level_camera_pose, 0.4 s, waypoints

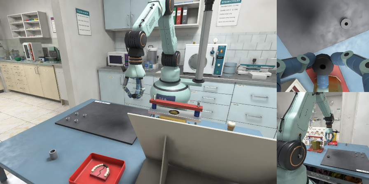R -17 233 637, -2 100 -1, 97 2 23, 25, tips 0 -20 146, 18 11 146, -18 10 146. Base. Camera 1262, 0 32 95, 100 0 0
R496558409498600499597502523025t500500500i500500500m500500500 B500500500

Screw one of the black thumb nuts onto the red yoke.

R508545395498600499581502558011t500511495i489492494m512491494
